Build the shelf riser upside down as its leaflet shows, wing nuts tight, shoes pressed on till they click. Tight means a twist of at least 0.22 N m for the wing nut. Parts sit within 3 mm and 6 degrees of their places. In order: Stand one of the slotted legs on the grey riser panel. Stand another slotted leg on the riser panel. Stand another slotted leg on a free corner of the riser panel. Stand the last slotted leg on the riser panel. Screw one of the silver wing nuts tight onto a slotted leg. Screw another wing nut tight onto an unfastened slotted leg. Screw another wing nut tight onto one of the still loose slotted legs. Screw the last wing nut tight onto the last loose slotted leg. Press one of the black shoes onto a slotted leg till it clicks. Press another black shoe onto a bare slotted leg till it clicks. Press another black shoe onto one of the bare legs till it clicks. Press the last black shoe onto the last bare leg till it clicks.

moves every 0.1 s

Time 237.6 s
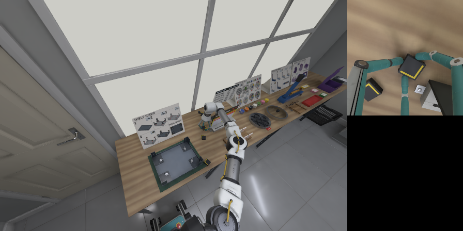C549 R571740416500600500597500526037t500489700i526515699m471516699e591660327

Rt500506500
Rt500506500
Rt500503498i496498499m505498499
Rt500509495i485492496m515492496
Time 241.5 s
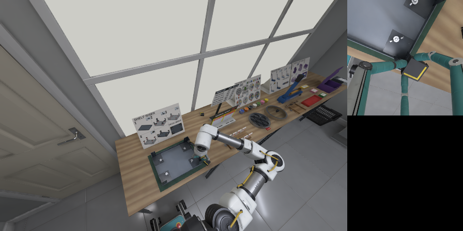C549 R544713330509599509590488541026t500499697i524513698m474514699e622655302

hold
hold
hold
hold
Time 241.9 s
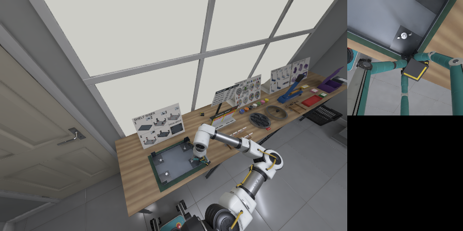C549 R543714328509600503590490542026t500499697i524513698m474514699e621654303

R499499499t500512496i471488490m529488491
hold
R499500499
hold
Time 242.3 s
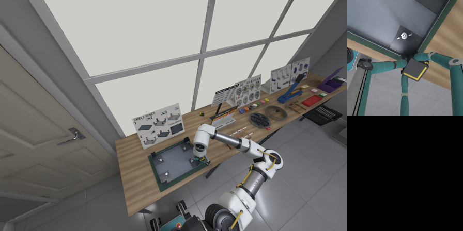C549 R543714328509600503590490542026t500498698i524513698m474514699e621654303

hold
hold
R500500499500499502500
R500502499499499504500
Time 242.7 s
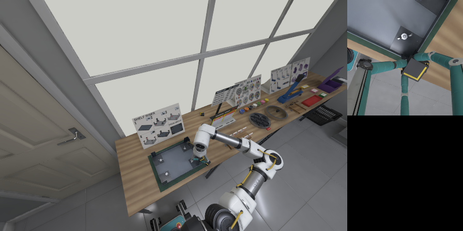C549 R543714328508600503590492543026t500498698i524513698m474514699e621655303

R500504499
R500505498
R499506499
R499506498
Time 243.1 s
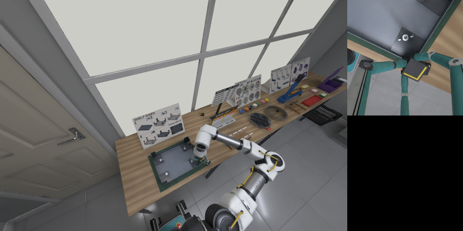C549 R543716328506600502590494543026t500498698i524513698m474514699e623656301

hold
hold
R500499499
hold
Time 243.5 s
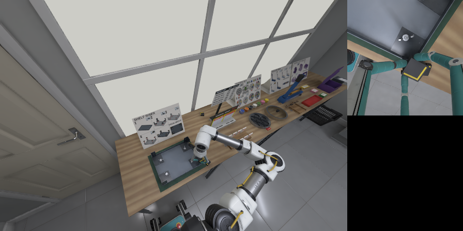C549 R543718328506600502590494543026t500498698i524513698m474514699e623656301

hold
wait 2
R499501499
R499504499
R499507499
